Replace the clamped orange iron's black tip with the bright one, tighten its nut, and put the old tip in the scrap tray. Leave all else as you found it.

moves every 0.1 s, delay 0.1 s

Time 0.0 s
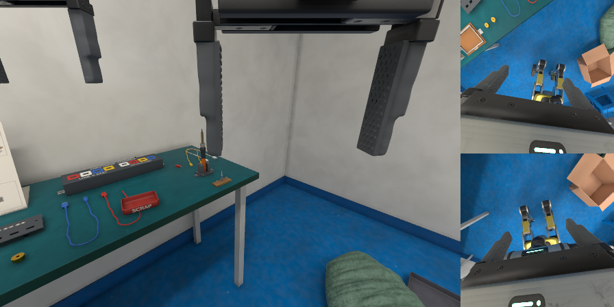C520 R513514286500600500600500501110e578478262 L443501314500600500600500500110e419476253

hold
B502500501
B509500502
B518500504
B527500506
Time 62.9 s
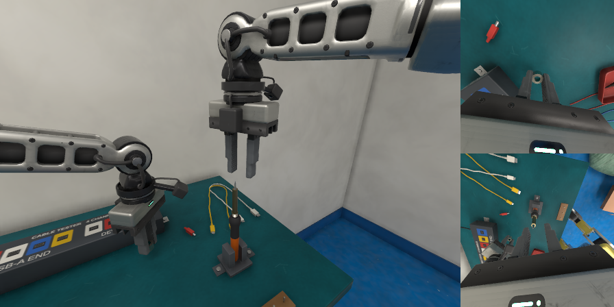C520 R508540333500600501582500443030e562492286 L456584333500600500484500401019e405511285

R550496492e544497485 L524451501500493500500
R550497491e542500484 L524451500500493500500
R550497491499500500500e540503483 L523452500500493500500
R551496491e538505482 L524453500500492500500
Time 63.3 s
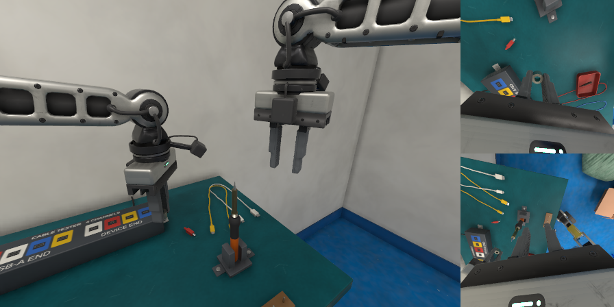C520 R528537329500600501582500443030e580490279 L466563333500600500494500400019e413502285

R550496492e535506481 L528455500500491500500
R550496492e533507480 L533460500500490500500
R549497491e531509480 L539471500500488500500
R547497491e528511481 L545483500500487500500
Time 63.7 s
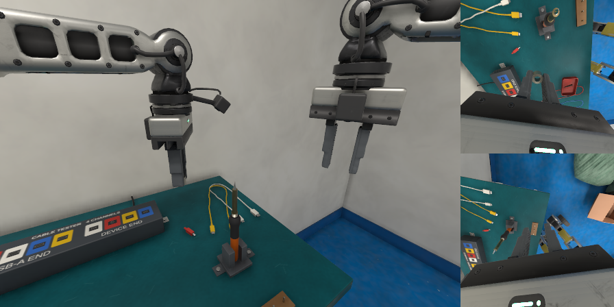C520 R550535326500600500582500443030e596493271 L478544333500600500507500400019e425494284

R539498493e522510485 L548492501500486500500
R530498495e516507489 L545499501500486500500
R518498497 L532507501500490500500
R509499499 L518511500500494499500
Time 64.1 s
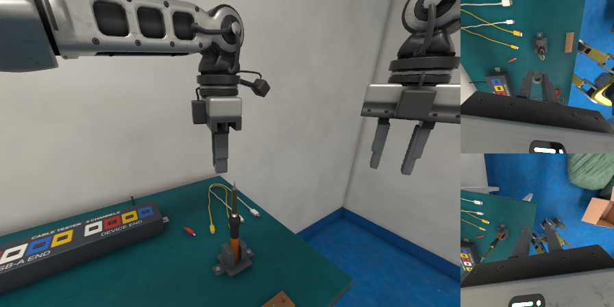C520 R567534322500600500582500443030e606497264 L498539333499600500528500404019e444493286

R503500500 L507508500
L502503500
hold
hold
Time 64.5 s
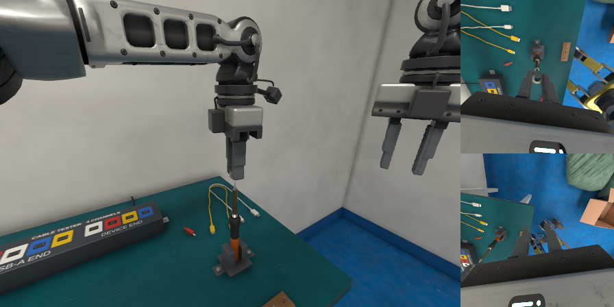C520 R570534322500600500582500443030e607497263 L503542333500600500533500406019e448494287

L499505500501500499500
L499510500501500497500
L499513500502500495500
L499513500502500495500
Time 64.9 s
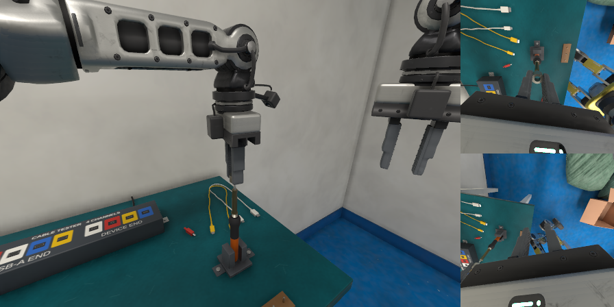C520 R569534322500600500582500443030e607497263 L503546333504600502533500406019e444494288

L499512500501500496500
L500511500501500496500
L500508500
L500505500
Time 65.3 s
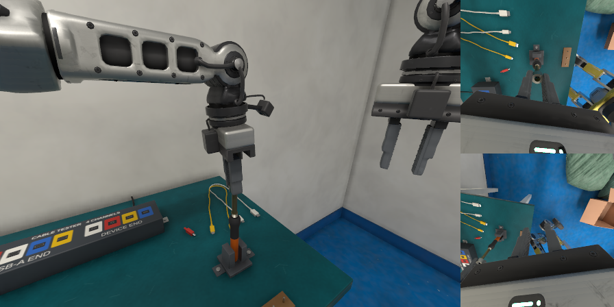C520 R569534322500600500582500443030e607497263 L502551333510599504533500406019e439495288

L500503500
L500502500
L501501500
hold
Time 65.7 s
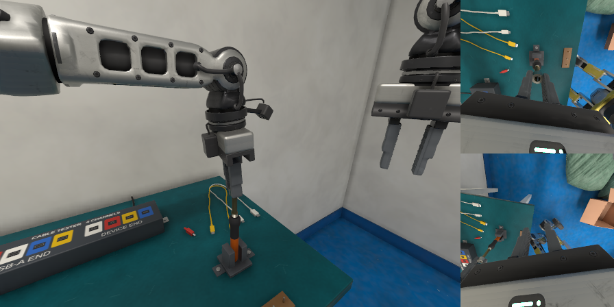C520 R569534322500600500582500443030e607497263 L502552333510599503533500406019e439496289

L502500501
L502500501500500501500
L501500500499500503500
L499501499498500505500
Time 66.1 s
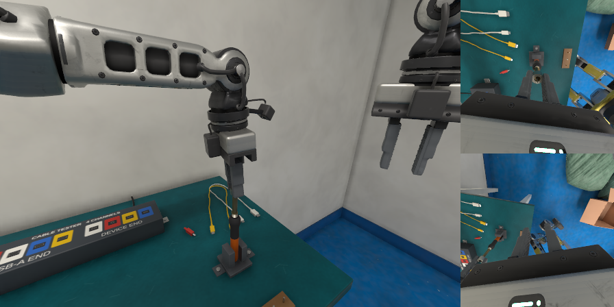C520 R569534322500600500582500443030e607497263 L503552334508600503533500406019e440496289

L498501499498500506500
L498501499498500506500
L499501500
hold
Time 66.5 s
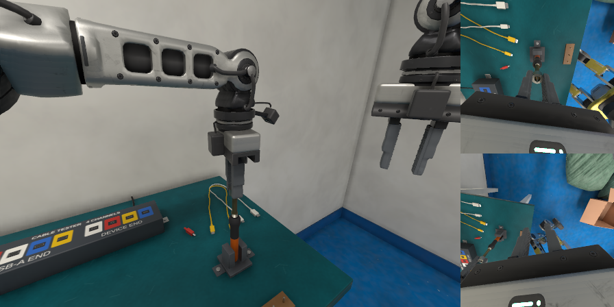C520 R569534322500600500582500443030e607497263 L503552333500600500533500406019e445496289

hold
hold
L500508500
L500515500
L500520500
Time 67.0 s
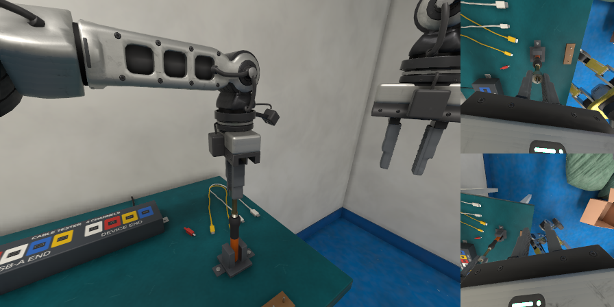C520 R569534322500600500582500443030e607497263 L502555333500600500533500406019e445497290

L500519500
L500514500
L500508500
L500505500
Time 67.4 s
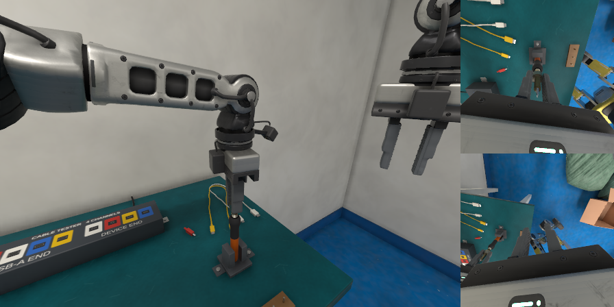C520 R569534322500600500582500443030e607497263 L503561333500600500533500406019e444499291

L500505500
L500505500
L500504500
hold
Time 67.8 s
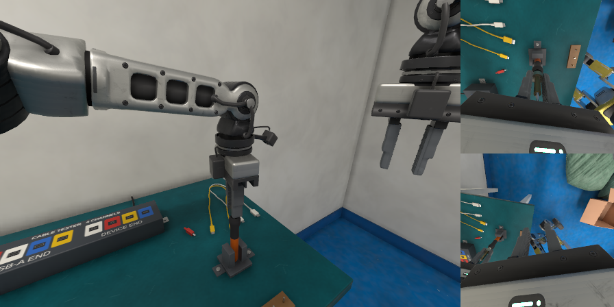C520 R569534322500600500582500443030e607497263 L503564333500600500533500406020e444500292

hold
L500500500500523500500
L500500500500546500500
L500500500500555500500
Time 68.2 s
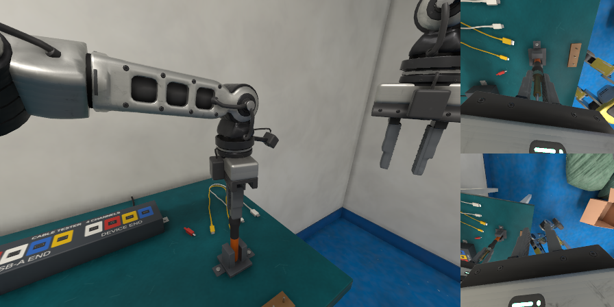C520 R569534322500600500582500443030e607497263 L502564333500600500510500401019e443502293

L500500500500556500500
L501500500500556500500
L501500499500556500500
L500500499500556500500
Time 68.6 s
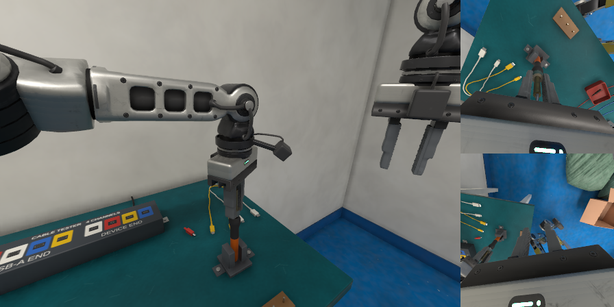C520 R569534322500600500582500443030e607497263 L503564334500600500434500425019e441507296

L500500499500557500500
L500500499500557500500
L500500499500556500500
L500500499500556500500
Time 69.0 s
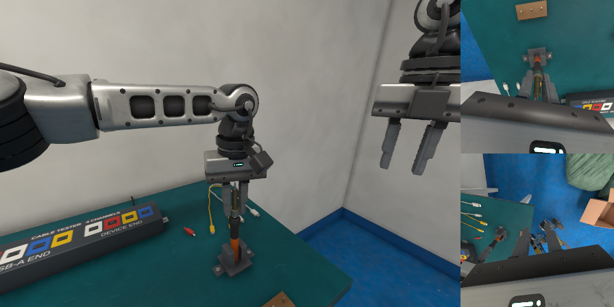C520 R569534322500600500582500443030e607497263 L503564334500600500400500499019e440511298

L499500499500556500500
L499500499500556500500e498505502
L499500499500556500500
L499500499500556500500
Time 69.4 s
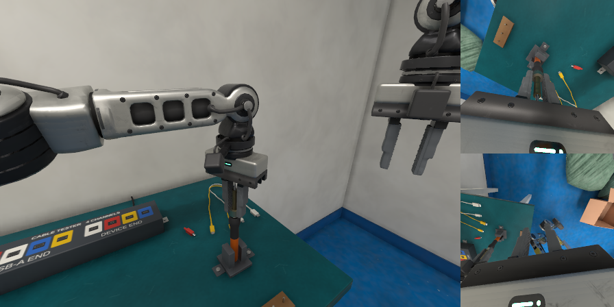C520 R569534322500600500582500443030e607497263 L503564334500600500425500566019e440514299

L498500499500556500500
L498500499500557500500
L498500499500557501500
L498500500500556501500
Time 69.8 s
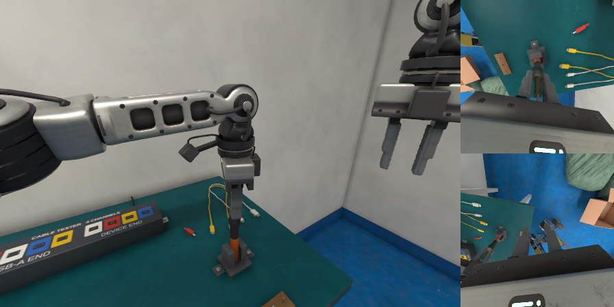C520 R569534322500600500582500443030e607497263 L503564333501600500509500600019e439518300

L498500500500556501500
L498500500500556501500
L498500500500556501500
L499500501500556500500
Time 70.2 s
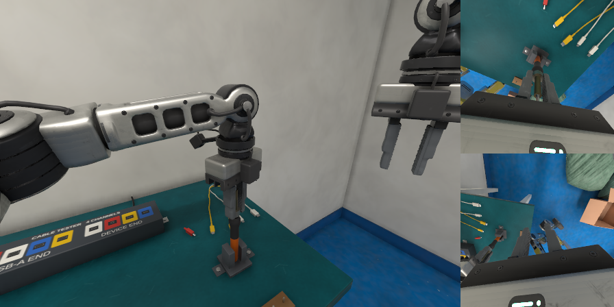C520 R569534322500600500582500443030e607497263 L503564333500600500573500568019e439520301

L499500501500556500500e502502501
L499500501501556500500
L499500501501552500500
L499500501501533500500
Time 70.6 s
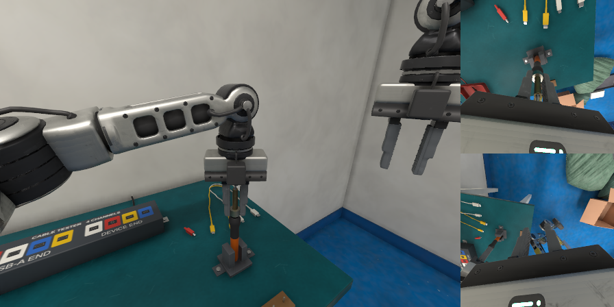C520 R569534322500600500582500443030e607497263 L503564333500600500600500491019e439522302

L500500501500512500500
hold
hold
L500500501501477500510
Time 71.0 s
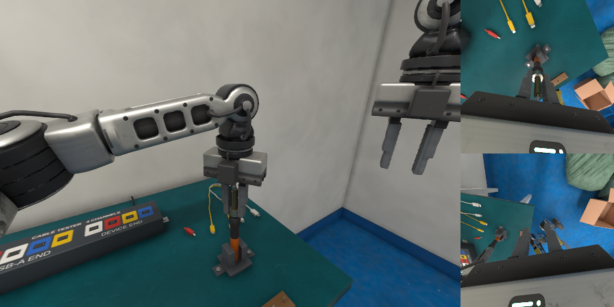C520 R569534322500600500582500443030e607497263 L503564333500600499593500463019e439523302

L500500501500453500500
L500500500500444500500
L500500500500444500500
L500500500500444500500
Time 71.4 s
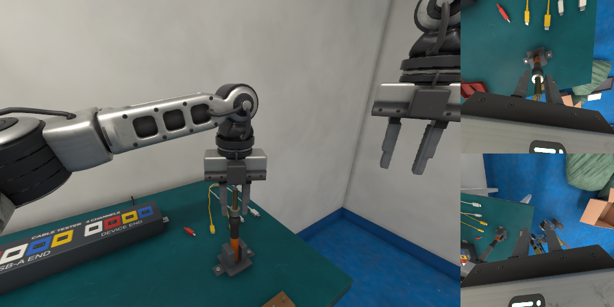C520 R569534322500600500582500443030e607497263 L503564333500600500597500526029e439521301

L500500500500444500500e500491497
L500500500500444500500
L500499500500444500500
L500500500500444500500
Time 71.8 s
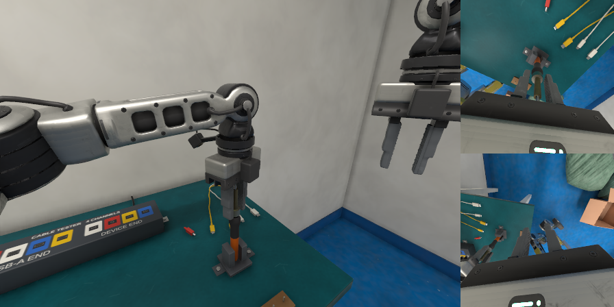C520 R569534322500600500582500443030e607497263 L503564333500600500546500589029e439518300

L500500500500444500500
L501500499500444500500
L500500500500444500500
L500500500500444500500
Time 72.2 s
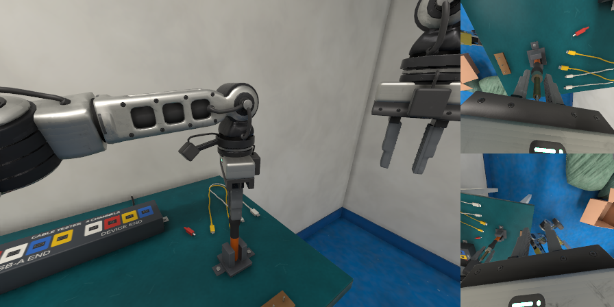C520 R569534322500600500582500443030e607497263 L503564333500600500465500594029e440515300

L500499500500443500500e500489496
L500500500500443500500
L500500500500444500500
L500500500500444500500
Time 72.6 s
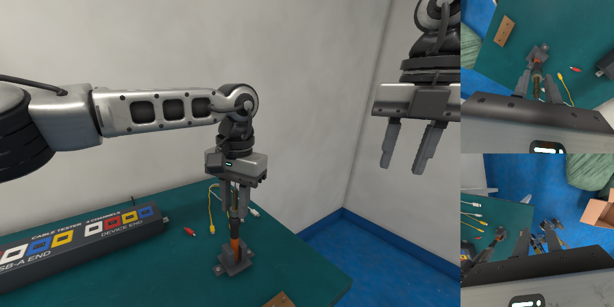C520 R569534322500600500582500443030e607497263 L503564333500600500407500536029e440512298

L500500500500444500500
L500500500500444500500
L500500500500444500500
L500500500500444500500
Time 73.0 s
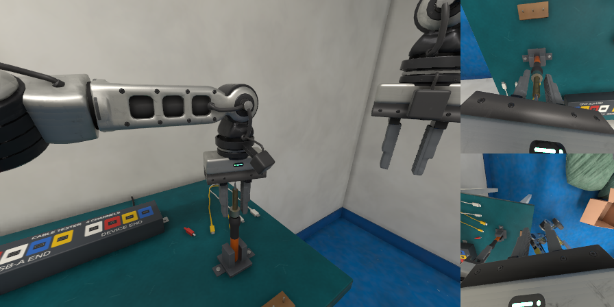C520 R569534322500600500582500443030e607497263 L503564333500600500406500465029e440509297

L500500500500444500500e505487493
L500500500500444500500
L500499500500444500500
L500500500500444500500
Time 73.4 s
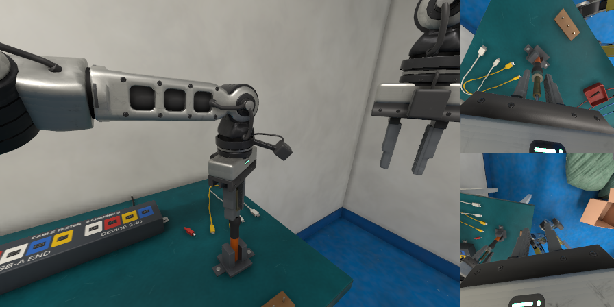C520 R569534322500600500582500443030e607497263 L503564334500600500463500407029e442504294

L500500500500452500470
L500500500500490500500
L500500500500532500500
L500500500500552500500
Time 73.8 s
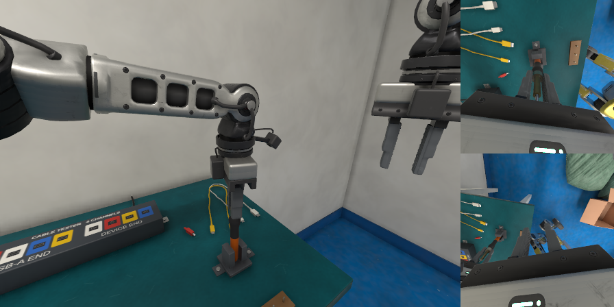C520 R569534322500600500582500443030e607497263 L503564333500600501518501402020e444501293

L500500500500556500500
L500500500500556500500
L500500500500556500500
L500500500500556500500
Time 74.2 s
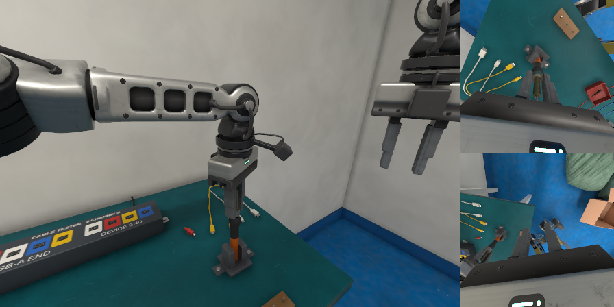C520 R569534322500600500582500443030e607497263 L503564333500600500442501419020e441506295

L500500500500556500500
L500500500500557500500
L500500500500557500500
L500500500500556500500e499505502
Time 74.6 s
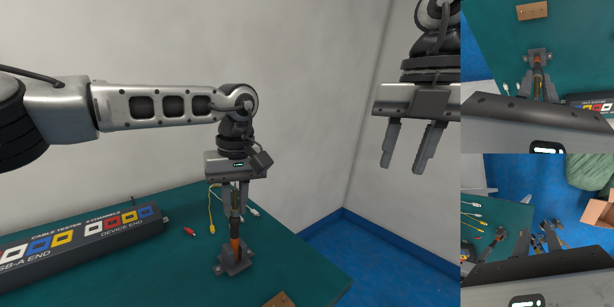C520 R569534322500600500582500443030e607497263 L503564333501600500401501489020e440511298

L499500500500556500500
L499500500500556500500
L499500500500556500500
L499500500500556500500
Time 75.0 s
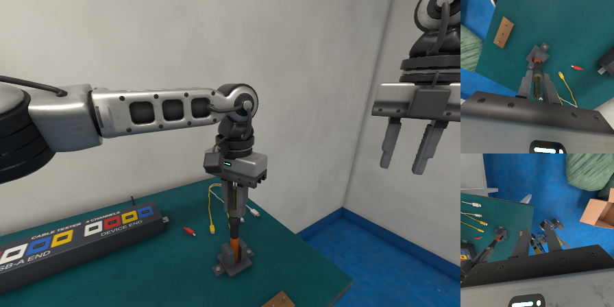C520 R569534322500600500582500443030e607497263 L503564333501600500432501574020e439514299

L499500500500556500500
L499500500500556500500
L500500500500556500500
L500500500500556500500
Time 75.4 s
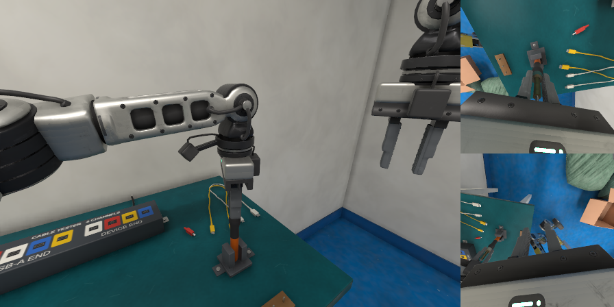C520 R569534322500600500582500443030e607497263 L503564333500600500509500600020e439518300

L500500500500556500500
L500500500500556500500
L500501499500557500500
L500501499500557500500e500502501
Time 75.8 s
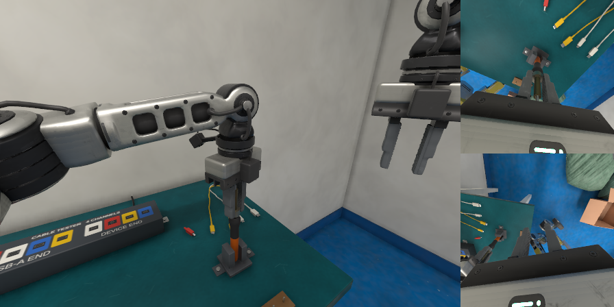C520 R569534322500600500582500443030e607497263 L503564334500600500573500569019e439520301

L500501499500556500500
L500501499500556500500
L500501499500553500500
L499501499500533500500
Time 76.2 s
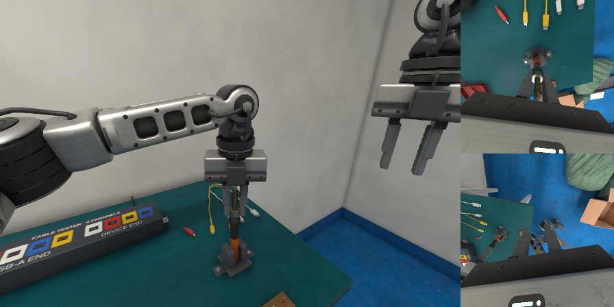C520 R569534322500600500582500443030e607497263 L503564334500600500600500492019e439522302

L499501499500512500500
hold
hold
L499501499499477501510
